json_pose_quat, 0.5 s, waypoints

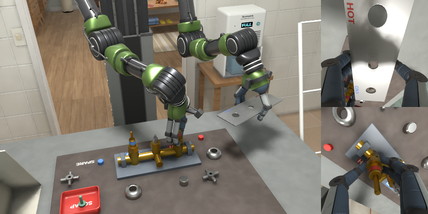R 575 73 94, 5 -4 -100, 78 -62 6, 27, tips 0 -23 145, 12 20 146, -12 20 146. L 576 329 153, -1 0 -100, 92 40 -1, 56, tips 0 38 145, 12 -35 146, -12 -35 146. Base. Camera 1346 -131 693, -84 17 -51, 22 98 -4
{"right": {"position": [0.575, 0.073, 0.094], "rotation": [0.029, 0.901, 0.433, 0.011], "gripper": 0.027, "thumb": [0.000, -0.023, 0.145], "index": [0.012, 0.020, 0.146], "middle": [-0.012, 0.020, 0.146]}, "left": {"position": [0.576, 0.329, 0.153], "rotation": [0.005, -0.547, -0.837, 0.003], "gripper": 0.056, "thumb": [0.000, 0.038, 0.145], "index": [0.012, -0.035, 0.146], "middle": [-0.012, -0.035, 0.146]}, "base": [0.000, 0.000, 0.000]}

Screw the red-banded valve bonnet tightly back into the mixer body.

{"right": {"position": [0.576, 0.073, 0.093], "rotation": [0.030, 0.989, -0.146, -0.002], "gripper": 0.009, "thumb": [0.000, -0.008, 0.140], "index": [0.012, 0.008, 0.143], "middle": [-0.012, 0.010, 0.143]}, "left": {"position": [0.576, 0.329, 0.154], "gripper": 0.041, "thumb": [0.000, 0.030, 0.144], "index": [0.012, -0.031, 0.145], "middle": [-0.012, -0.031, 0.146]}}
